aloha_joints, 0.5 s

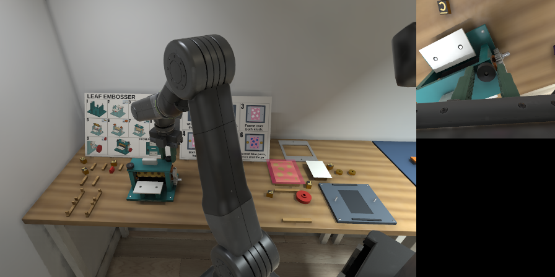R joints 3 29 88 0 63 60, 521 -86 140, 0 0 -100, -89 -47 0, 34. Torso joints 438. Base. Camera -102 252 693, 63 -54 -56, -65 -76 0
[0.045, 0.503, 1.530, -0.001, 1.107, 1.043, 0.31, 0.438, 0.000, 0.000, 0.000]

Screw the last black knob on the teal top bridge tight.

[0.045, 0.504, 1.528, 0.001, 1.109, -0.039, 0.31, 0.438, 0.000, 0.000, 0.000]
